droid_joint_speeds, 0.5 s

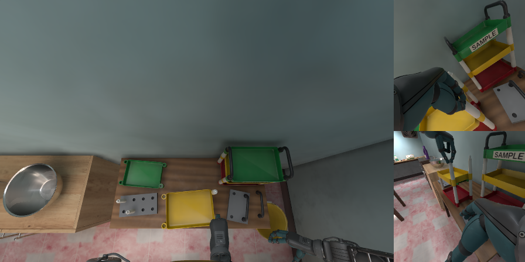R joints 0 79 -94 88 7 37 51, -22 -381 215, -50 36 -78, 69 71 -11, 96, tips 15 -12 123, 21 106 124, 4 106 125, -13 107 122. L joints -10 11 -91 108 -49 -94 86, 93 -94 315, 3 -2 -100, -100 0 -3, 1, tips 14 -39 125, 24 -55 126, 6 -55 125, -10 -43 56. Torso joints 660. Base. Head 0 69. Camera 216 0 1078, 36 0 -93, 0 -100 0

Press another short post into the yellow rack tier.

[0.00, 0.00, 0.00, 0.00, 0.00, 0.00, 0.00, 0.00, 0.000, 0.000, 0.000, 0.000, 0.000, 0.000, 0.000, 0.000, 0.000, 0.000, 0.000, 0.000, 0.00, 0.00, 0.01, -0.04, 0.00, 0.03, 0.03, 1.00, -0.002, 0.013, 0.004, 0.003, -0.006, 0.003, 0.000, 0.000, 0.000, 0.000, 0.000, 0.000, 0.000, 0.000, 0.000, 0.000, 0.00, 0.00]
